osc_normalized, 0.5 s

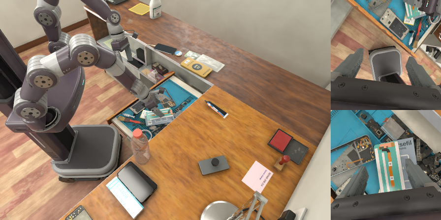R 552 -30 60, 48 11 -87, 21 -98 0, 82. L 376 161 218, 16 -29 -94, -30 -93 23, 94. Camera 567 -681 889, 2 61 -79, 100 -2 1

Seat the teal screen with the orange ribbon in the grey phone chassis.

[0.000, 0.000, -0.016, 0.000, 0.000, 0.000, -0.74, 0.001, -0.004, -0.016, 0.000, 0.000, 0.000, -1.00]
